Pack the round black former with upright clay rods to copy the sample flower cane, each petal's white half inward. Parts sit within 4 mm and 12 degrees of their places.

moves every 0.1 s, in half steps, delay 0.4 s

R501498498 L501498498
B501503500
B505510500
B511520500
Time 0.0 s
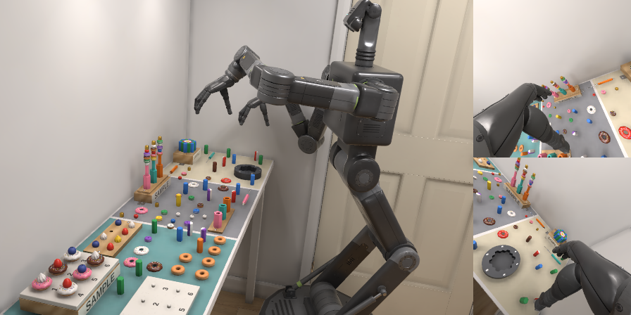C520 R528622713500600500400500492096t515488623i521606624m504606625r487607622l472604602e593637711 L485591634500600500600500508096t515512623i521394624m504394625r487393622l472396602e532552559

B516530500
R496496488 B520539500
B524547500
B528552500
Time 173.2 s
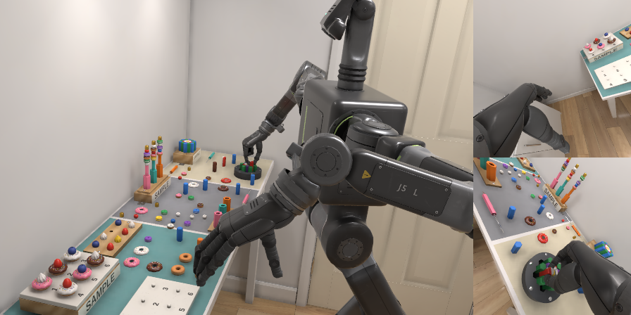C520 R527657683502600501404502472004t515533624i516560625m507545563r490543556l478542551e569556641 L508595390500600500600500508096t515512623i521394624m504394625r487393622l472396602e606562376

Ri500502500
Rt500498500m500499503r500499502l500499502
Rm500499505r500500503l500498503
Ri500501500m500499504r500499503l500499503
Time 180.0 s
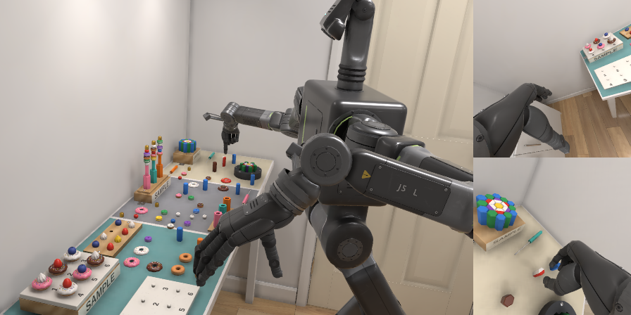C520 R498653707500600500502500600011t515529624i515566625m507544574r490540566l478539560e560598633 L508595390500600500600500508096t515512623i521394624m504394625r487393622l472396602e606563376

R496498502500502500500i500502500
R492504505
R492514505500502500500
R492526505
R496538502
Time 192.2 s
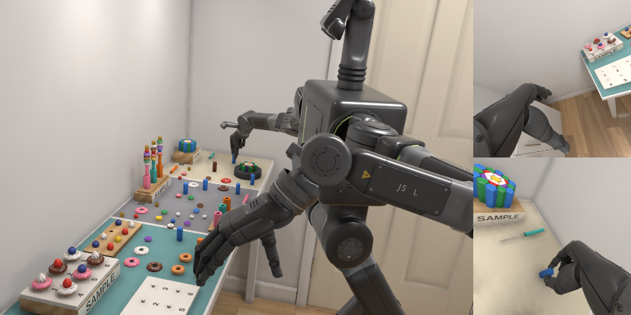C520 R509663719500600500470500596004t515532624i516558625m506544571r490540562l479540556e561597634 L508595390500600500600500508096t515512623i521394624m504394625r487393622l472396602e606562376

R499456494
R499444490500498500500m500500497l500501498
R502438473500490500500
R507436450498478499500t501509497m500501497r499501499l500501498
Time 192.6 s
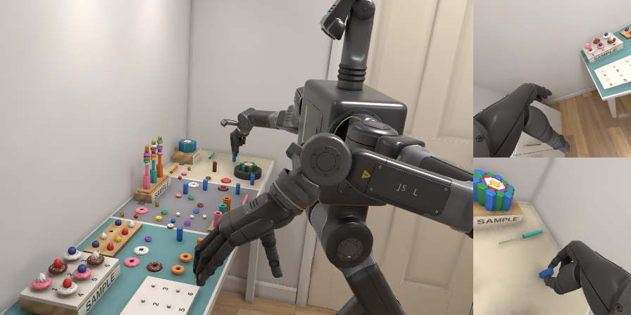C520 R509659719500600500470500595004t515532624i516558626m507544568r490540559l479541554e562595635 L508595390500600500600500508096t515512623i521394624m504394625r487393622l472396602e606562376

R514448420498466499500
R519468392500456500500
R522492380500452500500t501508498r500502499
R521510386500454500500
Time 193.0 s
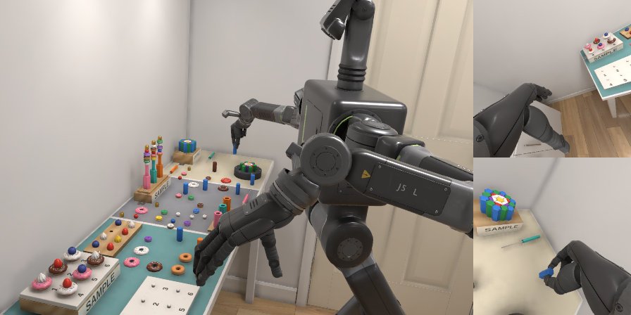C520 R509648715500600500466500594004t515532624i516558626m507544564r490541557l478542552e569592635 L507595390500600500600500508096t515512623i521394624m504394625r487393622l472396602e606562376

R514522412498462499500e553534455
R507526439498474499500e529534464
R500522465497486501500e514524478
hold
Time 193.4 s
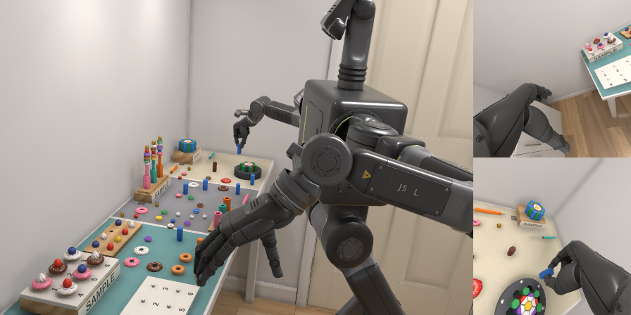C520 R514643694500600501439499579005t515532624i516559626m507545563r490543556l478542551e588597628 L508595390500600500600500508096t515512623i521394624m504394625r487393622l472396602e606562376

hold
hold
hold
R497506501499502502500
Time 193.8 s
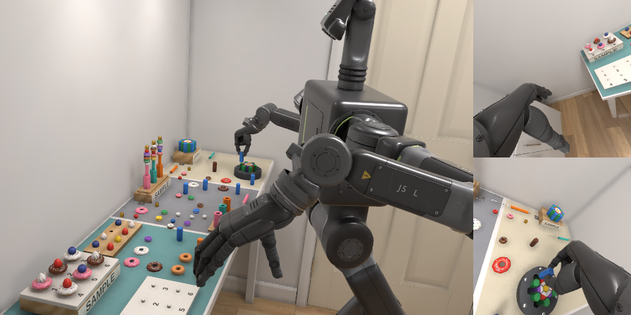C520 R516647683500600500427500568005t515532624i516559626m507545563r490543556l478542550e596603621 L508595390500600500600500508096t515512623i521394624m504394625r487393622l472396602e606563375

R498512503499506502500
R498516503499506502500
R499516502
R500516500
R500518500
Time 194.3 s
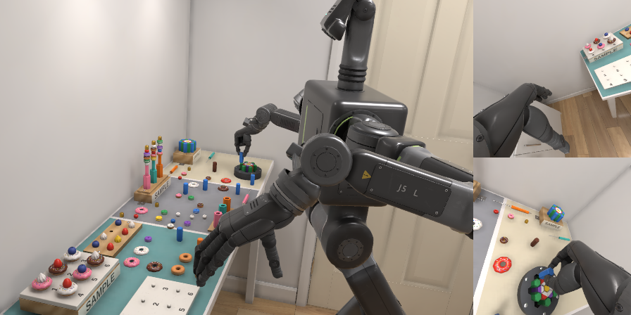C520 R515648683499600500427500569005t515532624i516559626m507545563r490543556l478542550e596603621 L508595390500600500600500508096t515512623i521394624m504394625r487393622l472396602e606563375

R500518500
R500516500
R500516500
R498516499
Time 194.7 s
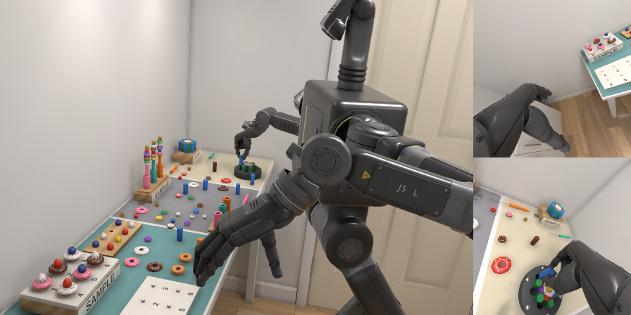C520 R516651684499600499429500570005t515532624i516559626m507545563r490543556l478542550e595605620 L508595390500600500600500508096t515512623i521394624m504394625r487393622l472396602e606563375

hold
hold
hold
Rt501504499i501496499
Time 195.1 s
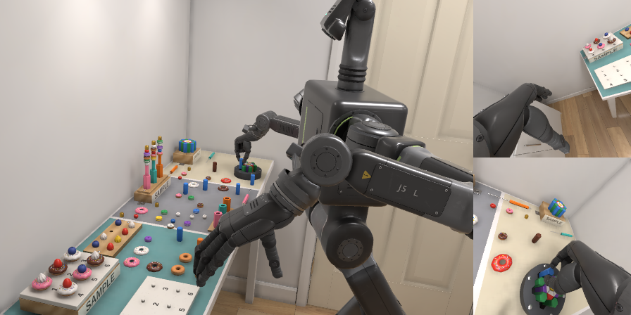C520 R516655684499600499429500570005t515532624i516559626m507545563r490543556l478542550e595606620 L508595390500600500600500508096t515512623i521394624m504394625r487393622l472396602e606563375

Rt500499500i500499500
Ri500501500
Rt500498500i500502500
Rt500498500i500502500
Rt500497500i499503500
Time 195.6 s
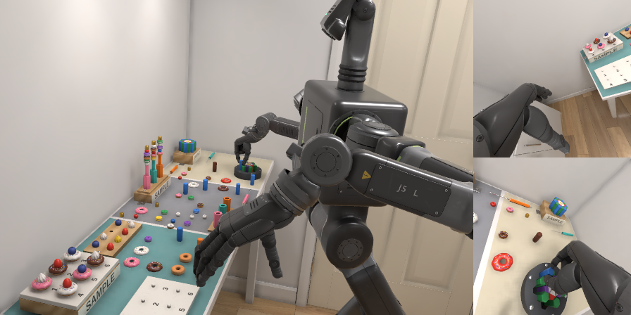C520 R516657684499600499429500570005t515532624i516559626m507545563r490543556l478542550e595606619 L508595390500600500600500508096t515512623i521394624m504394625r487393622l472396602e606563375

Ri499505500m500500502r500499502l500499501
Rt501500500m500497504r500500504l501498505
Rt500501500m500500505r500499504l500499504
Rt500501500m500498506r500497504l501498504
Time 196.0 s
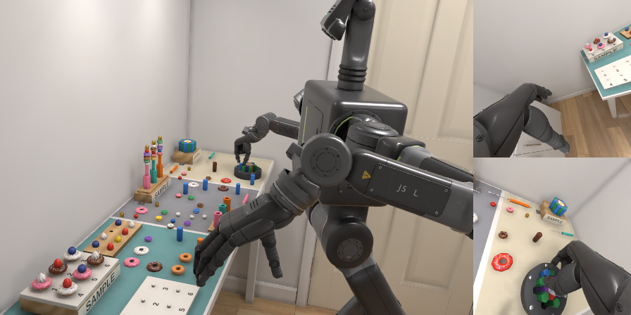C520 R516657684499600499429500570009t515529624i516561626m507545563r490543556l478542550e595606619 L508595390500600500600500508096t515512623i521394624m504394625r487393622l472396602e606563375

R498492499i500500499m499500507r500497504l500499504
R498480499r500499504l501499504
R497470498r500501503
R495462497i500499500m500501502r500500502
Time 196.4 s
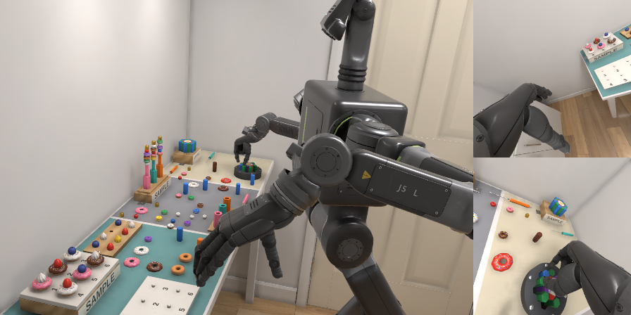C520 R516657684499600499429500570011t515528624i515566626m507544567r490542560l478540554e595606619 L508595390500600500600500508096t515512623i521394624m504394625r487393622l472396602e606563375

R485468486500496500500r500500502l500500501
R472482469500492500500
R453494447498486499500
R432498428501482498500
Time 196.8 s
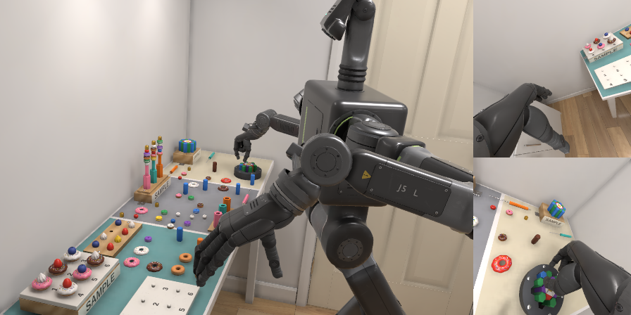C520 R516652684499600499429500570011t515529624i515566625m506543573r490541564l479539559e595605620 L508595390500600500600500508096t515512623i521394624m504394625r487393622l472396602e606563375

R417498414501478498500
R410498402500476500500
R406498397500474500500e461500518
R408500398500474500500
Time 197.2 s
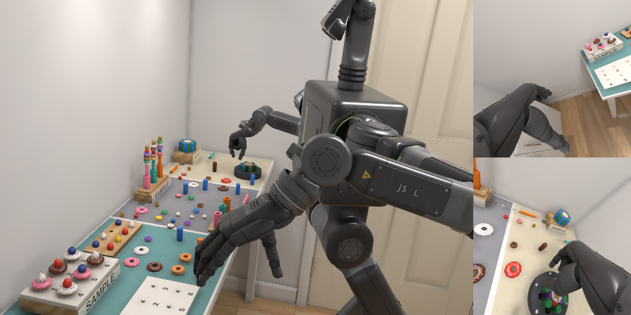C520 R508649676499600499424500565011t515529624i515565625m506544574r490540566l479539559e595605621 L508595390500600500600500508096t515512623i521394624m504394625r487393622l472396602e606563375

R407500400500472500500
R405500399500472500500
R412502406500476500500
R427508420500480500500
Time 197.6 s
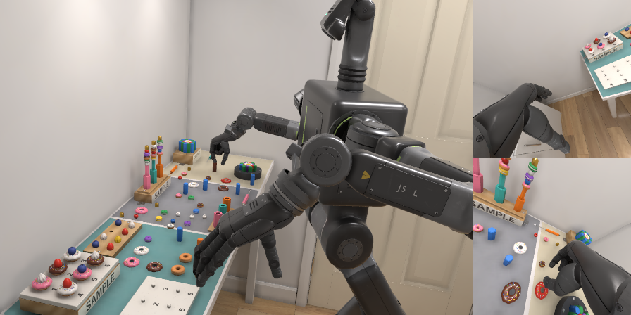C520 R490649655500600500414500551011t515529624i515565625m506544574r490540566l479539559e588606623 L507595390500600500600500508096t515512623i521394624m504394625r487393622l472396602e606563375

R445516440497484501500
R463518461499490502500
R479516480500496500500
R491508492500498500500
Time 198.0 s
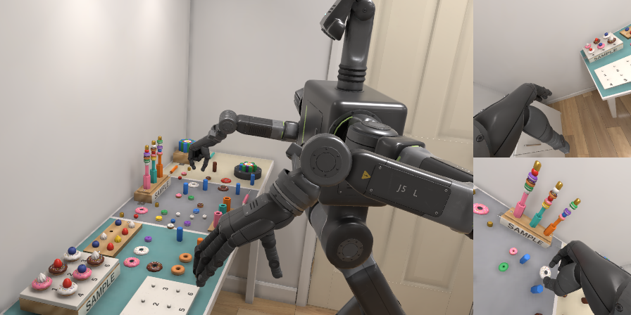C520 R471650635500600501406500534011t515529624i515565625m506544574r490540566l479539559e574605628 L507595390500600500600500508096t515512623i521394624m504394625r487393622l472396602e606563376

hold
hold
hold
R495500497t500497500i500503500
